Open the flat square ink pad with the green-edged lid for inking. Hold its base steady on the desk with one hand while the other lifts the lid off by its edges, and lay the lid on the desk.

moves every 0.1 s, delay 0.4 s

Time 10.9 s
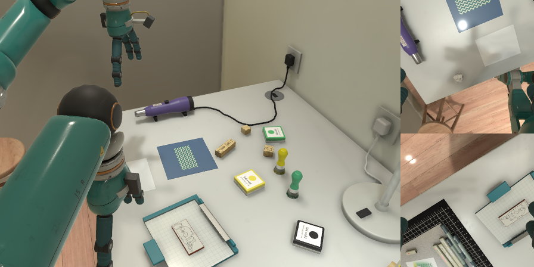C537 R466611335501600500512500599126t500425646i512574647m488574647e449565263 L452590444500600501489500401126t500575645i512426647m488426647e394560481

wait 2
L501500501
L502501502500499499500
L503502503
L503502504499499498500
L505502504499498498500e499505502
L506502506499497497500e500507502
L508503507500497497500e500507502
L508504508500497497500e499507502
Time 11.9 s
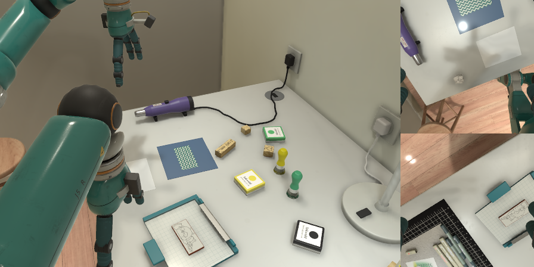C537 R466611335501600500512500599126t500425646i512574647m488574647e449565263 L453590445501600501489501401126t500575645i512426647m488426647e394560481

L509504508499497496500e499507502
L510505510499497496500e498508503
L512506510499496495500e499509503
L513507511499496495500e499511503
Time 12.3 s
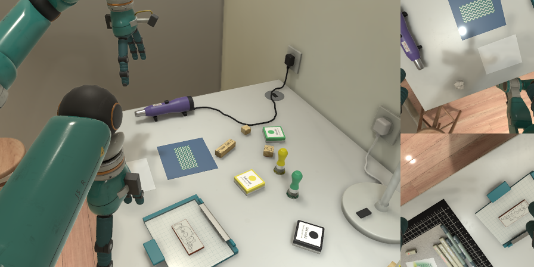C537 R466611335501600500512500599126t500425646i512574647m488574647e449565263 L456592447505600499493500400126t500575645i512426647m488426647e394562482

L514508511498496495500e500513503
L514509512498496495500e501511502
L515509512499496495500e502511502
L517510511499497495500e504513502
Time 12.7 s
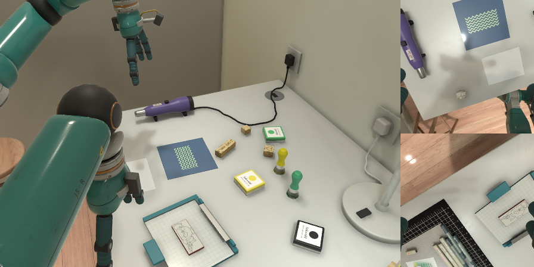C537 R466611335501600500512500599126t500425646i512574647m488574647e449565263 L461594451511599498498498400126t500575645i512426647m488426647e393566483

L518511510499497495500e505514502
L519512510499497495500e507514501
L520512509499497495500e507515501
L520513508499497495500e510515500
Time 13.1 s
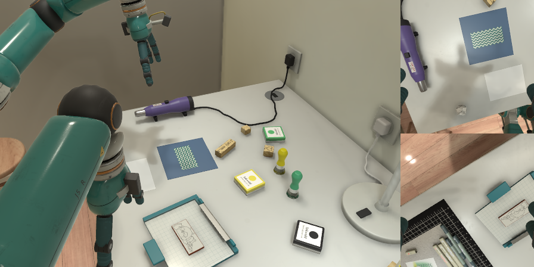C537 R466611335501600500512500599126t500425646i512574647m488574647e449565263 L467598456518598496504495400126t500575645i512426647m488426647e394571484

L521512506499498495500e510515500
L522513505500498495500e512513499
L523512504500499495500e511512499
L523512502500499496500e514514498
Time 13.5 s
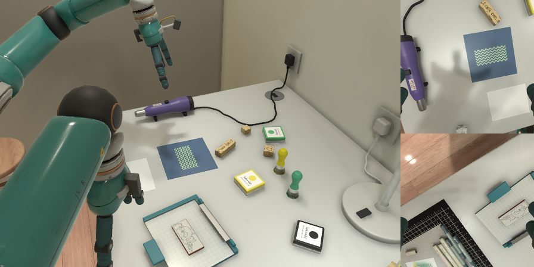C537 R466611335501600500512500599126t500425646i512574647m488574647e449565263 L476603461525597495508493401126t500575645i512426647m488426647e397577484

L524511500501500496500e516512497
L524511499501500496500e515510497
Re500500500 L524509497501500496500e515509496
Re500500500 L523509496502501496500e516509495
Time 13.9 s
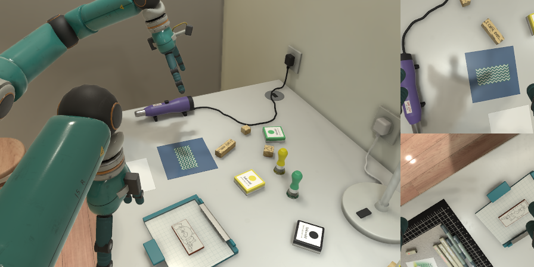C537 R466611335501600500512500599126t500425646i512574647m488574647e449565263 L486609463532595495510491401126t500575645i512426647m488426647e402583484

L524507495502501496500e515507495
L523505494502501496500e514506495
L521505494503501496500e514504495
L521503493503502496500e515504494
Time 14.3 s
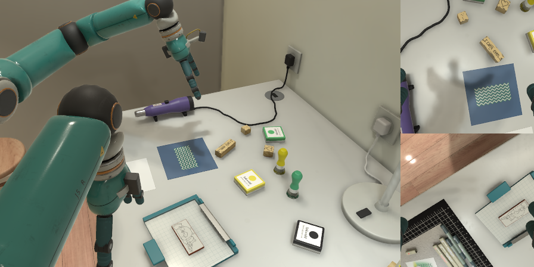C537 R466611335501600500512500599126t500425646i512574647m488574647e449565263 L497614462537593496510492401126t500575645i512426647m488426647e409587482

L520501493503502497500e514502494
L518500493503502497500e514500494
L516501494503502497500e511501495
L515499494503501497500e511497495
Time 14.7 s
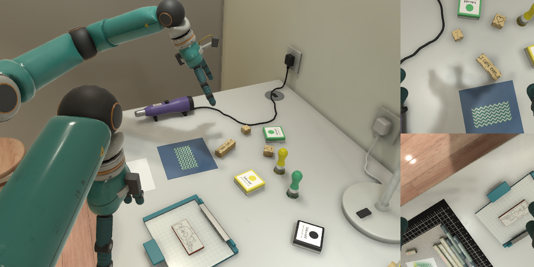C537 R466611335501600500512500599126t500425646i512574647m488574647e449565263 L507616459542591499508495400126t500575645i512426647m488426647e415589480

L514499494502501497500e508499496
L512499494502501497500e508500496
L510498496502501498500e506497497
L508498497502501499500
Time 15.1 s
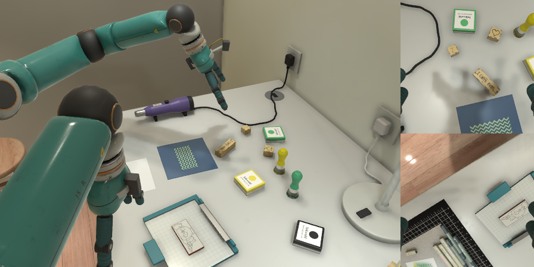C537 R466611335501600500512500599126t500425646i512574647m488574647e449565263 L515617456546589501504499400126t500575645i512426647m488426647e422590477

L506498497501501499500
L504499498501501499500
L502500499
hold
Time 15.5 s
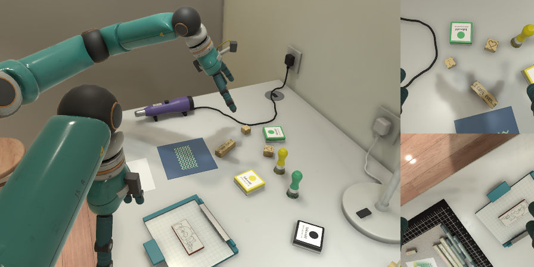C537 R466611335501600500512500599126t500425646i512574647m488574647e449565263 L521616454549587504503503400126t500575645i512426647m488426647e425589475

hold
hold
R502502504502505499500t500508500i500492500m500492500 L503502501500500499500t500492500i500509500m500509500
R505504510505511498500t500512500i500488500m500488500 L507504503t500488500i500512500m500512500
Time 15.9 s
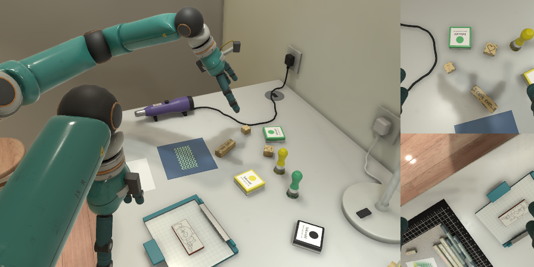C537 R466611335501600500512500599126t500425646i512574647m488574647e449565263 L523616453550587505501505400126t500575645i512426647m488426647e427589474

R509506517509517497500t500511500i500489500m500489500 L512507504500500499500t500489500i500511500m500511500
R512508521512523496500t500509499i500490499m500490499 L516509505t500491499i500511499m500511499
R513510524514526497500t500507500i500489500m500489500e502506499 L518510506500500498500t500493500i500511500m500511500
R513510525515527498500t500506500i500490500m500490500 L519510507500499498500t500494500i500510500m500510500
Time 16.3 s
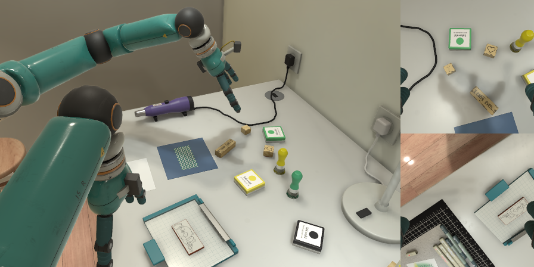C537 R467612336502600502517498598123t500429646i512569647m488569647e449566263 L524616453551586505502505400123t500571646i512431647m488431647e427590474

R513510525516527499500t500506500i500495500m500495500 L519511507500499498500t500494500i500505500m500505500
R514511525517526501500t500507500i500496500m500496500 L519512506500500498500t500493500i500504500m500504500
R514510525518526502500t500499500i500497500m500497500 L519511507501500498500t500501500i500503500m500503500
R514511525518526503500t500508501i500489500m500489500 L519511507t500492501i500511500m500511500
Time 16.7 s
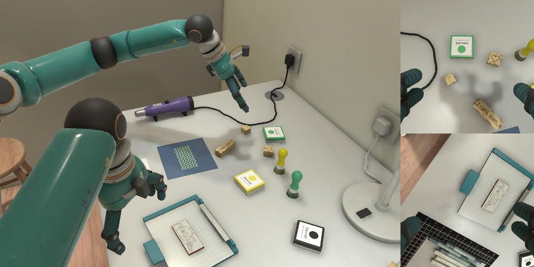C537 R472615346510598518549479584097t500441646i512555647m488555647e449569263 L531620455552585505502504400097t500559646i512445647m488445647e431593471

R513512525519524504500t500502500i500499500m500499500 L518511506500499498500t500497500i500501500m500501500
R513512525520524505500t500508500i500495500m500495500 L518512506t500491500i500505500m500505500
R513513524520523507500t500499499i500505500m500505500 L517513507500500498500t500500499i500495500m500495500
R513514524521522508500 L517514506500500498500
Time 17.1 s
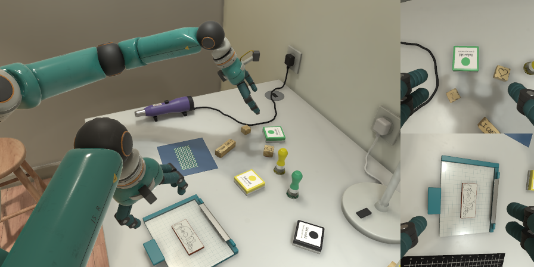C537 R479620358520591537578462550087t500446646i512550647m488550647e451575264 L539625458554584505502505400087t500555646i512450647m488450647e436596467

R513515524521522509500i500504500m500504500 L516514506500499498500
R512515523521520510500t500499500e498532506 L516513505501499498500t500502500
R511514521520518509500e497531507 L514513505501500498500
R510513518518515509500 L513512504500500498500
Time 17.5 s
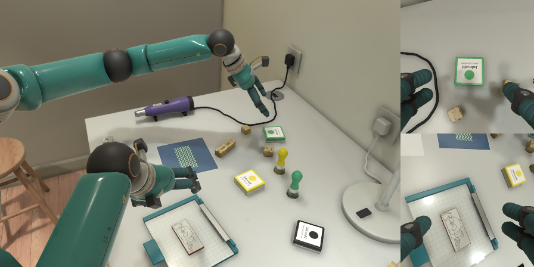C537 R485625369529579554592461508079t500451646i512547647m488547647e451586265 L547631461556583505503504400078t500549646i512453647m488453647e441599462

R507510514514510507500 L509509504
R505507509509507504500 L506505502
L503502501
R500501501501501501500
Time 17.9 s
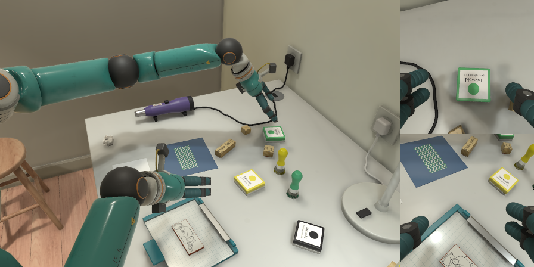C537 R491631379536565567593478471084t500449646i512550647m488550647e451600268 L554637463558581505503504400084t500551646i512450647m488450647e446601457

hold
hold
L501506498501500502500t500494500i500504500m500504500
L502512496501500504500i500505500m500505500
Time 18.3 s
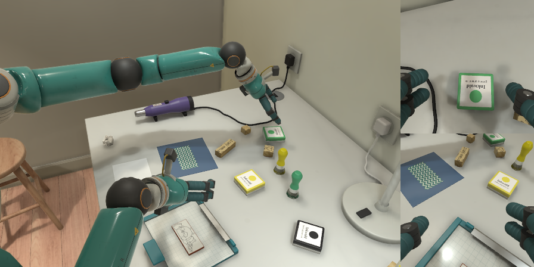C537 R493633383539559571591487461084t500449646i512550647m488550647e449608270 L556639464558581505503504400084t500551646i512450647m488450647e448601454

L503519494501500505500
L503523495502500505500i500504500m500504500
L503524496502500504500i500502500m500502500
L502522497501500503500t500503500i500501500m500501500
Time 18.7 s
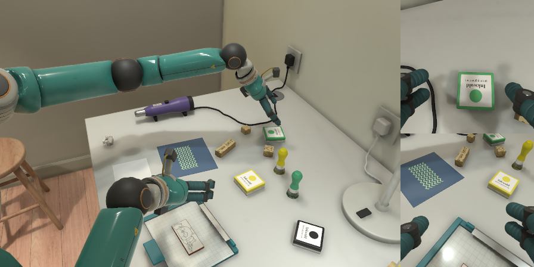C537 R492633383538559571591488461084t500449646i512550647m488550647e449608270 L557641463557582506503505400080t500549646i512452647m488452647e449601454

L501520498t500496500i500505500m500505500
L500517499t500499500i500501500m500501500
L500514500t500494500i500504500m500504500
L500511500t500501500i500498500m500498500
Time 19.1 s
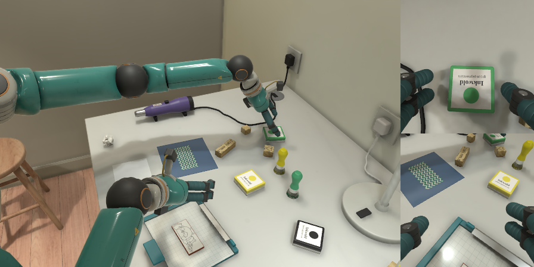C537 R492633383538559571591488461084t500449646i512550647m488550647e449608270 L558651461551586508503507400073t500546646i512456647m488456647e453603447

L500508500t500501500
L500505501
hold
Lt500502500
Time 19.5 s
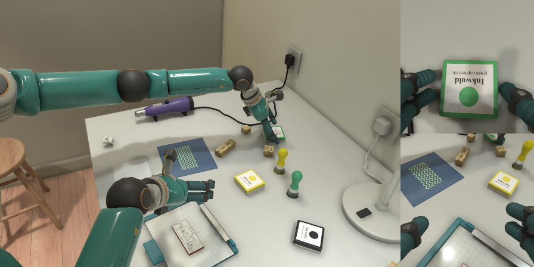C537 R492633383538559571591488461084t500449646i512550647m488550647e449608270 L558658460550586508503507400068t500543646i512458647m488458647e454605445

R501500500
hold
Lt500496500i500504500m500504500
Lt500495500i500505500m500505500
L500502500
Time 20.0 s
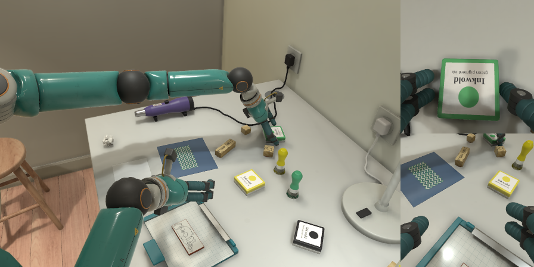C537 R492633383538559571591488461084t500449646i512550647m488550647e449608270 L558659461551586507503507400070t500544645i512456647m488456647e454606444

Lt500495500i500505500m500505500
Lt500495500i500505500m500505500
Lt500495500m500505500
L499501501m500503500
L499493500t500485497i500511498m500510498
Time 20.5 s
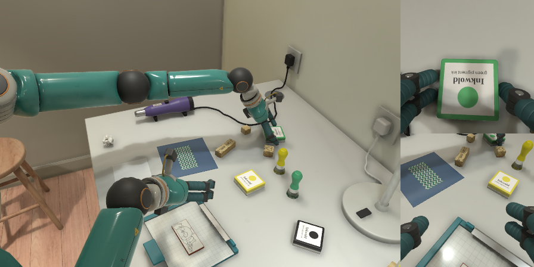C537 R493633383538559571591488461084t500449646i512550647m488550647e449608270 L558659460551586507503507400064t500541645i512461647m488459647e454606444

L498485500t500475494i500520496m500517497
L497480500t500474493i500522495m500518496
L495483500t500475494m500518497
L497490500t500479495i500520496m500516497
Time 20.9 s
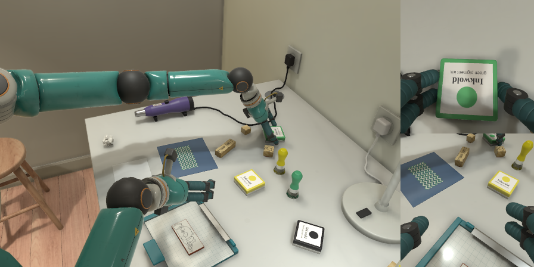C537 R493633383538559571591488461084t500449646i512550647m488550647e449608270 L558659460550586508503507400059t500539646i512462647m488463647e454606444

Lt500481496i500518497m500514498
Lt500482496i500517497m500513498
Lt500483497i500516498m500512499
L498499499t500484498i500515498m500511499
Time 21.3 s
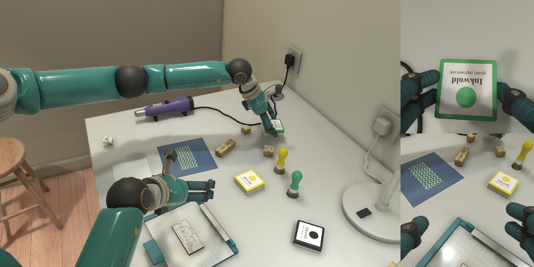C537 R493633383538559571591488461084t500449646i512550647m488550647e449608270 L556651461550586508503508400056t500537645i512463646m488464646e453604448

L490496493500503501500t500485498
L479493486500506501500t500485497
R498500499501500499500 L468491476500509501500i500514498m500510498e471509530
R495500497 L461490468499511501500t500485497i500513498e468505531
R493501496501501499500 L460492463499512501500e471500527
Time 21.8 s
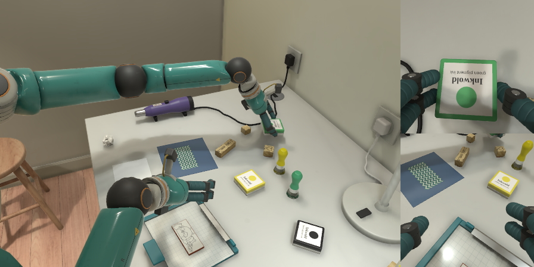C537 R493633383538559571591488461084t500449646i512550647m488550647e449608270 L555651460550586508502508400057t500537645i512463647m488464647e452604449

R492501496501502499500 L462496459500513502500t500486497
R495505499502502499500 L463499457500513502500
R500509504 L465500457499513501500
R502510508502501499500 L465502457499512500500t500485497
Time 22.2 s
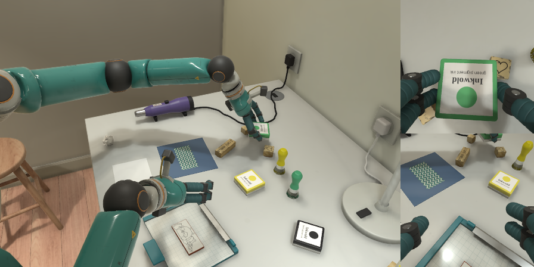C537 R491633382539558572591487461084t500449646i512550647m488550647e449609269 L541646449550586501488508401057t500537645i512463647m488464646e441606461

R504510508502502499500 L465502457499512500500
R504509508502502499500 L465505458499512500500
R504509508502501499500 L468511462499512500500
R505510508502501499500 L477522474499511500500
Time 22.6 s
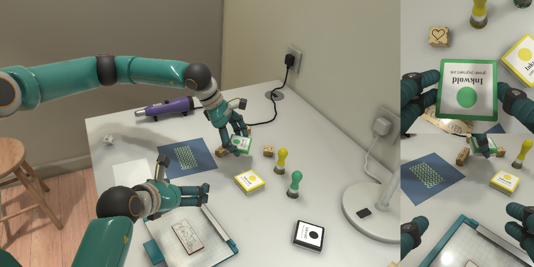C537 R490636382541556572590487458084t500449646i512550647m488550647e447613268 L525646430549587492470508405057t500538645i512463647m488464646e431605469

R505509507502502498500 L488530487499510500500
R505509508 L495525495499507500500
R504508508502502499500 L499515499500504500500
R504507507e498505506 L500508500500502500500
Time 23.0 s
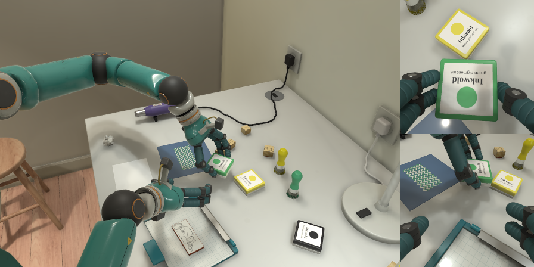C537 R492640386544553573589487456084t500449646i512550647m488550647e446617272 L510649413547586483454508412057t500538645i512463647m488464646e427605472

R504506505501501499500e499503505 L500506500t500489498i500510498m500507499
R503505504501501499500e499504504 Lt500496500i500504500m500503500
R502504503 L500505501t500501500i500499500m500499500
Lt500503500i500498500m500498500
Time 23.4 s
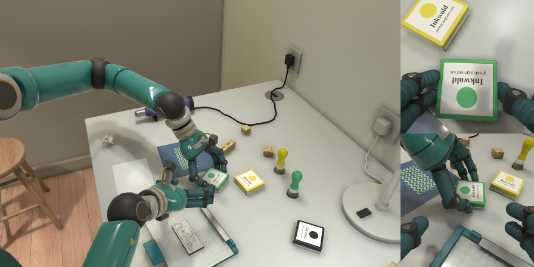C537 R494643390547550573587487453084t500449646i512550647m488550647e445622275 L508658411546586478446507416057t500537645i512463647m488464646e424610472

Lt500504500i500497500m500497500
Lt500505500i500496500m500496500
Lt500506501i500496500m500494501
Lt500507501m500494501
